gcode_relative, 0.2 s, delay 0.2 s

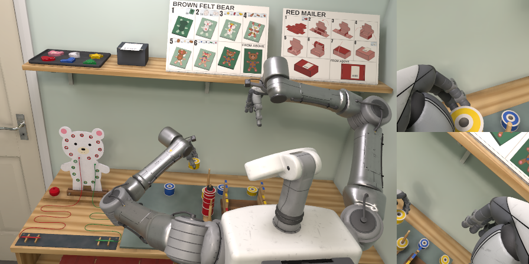R 555 -37 562, 0 0 -100, 100 0 0, 104, tips 9 -10 133, 25 112 135, 7 113 135, -11 113 131. L 746 143 242, -5 -46 -89, -99 10 0, 48, tips 13 -18 134, 26 -81 136, 7 -83 136, -11 -47 60. Base. Camera -537 326 1058, 88 -13 -46, -11 -99 7

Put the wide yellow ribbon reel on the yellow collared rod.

T1 G91 G1 X0.1 Y-0.5 Z-0.1
T2 G91 G1 X-4.1 Y-21.3 Z-3.0 A0.0 B0.0 C0.0 S33.1
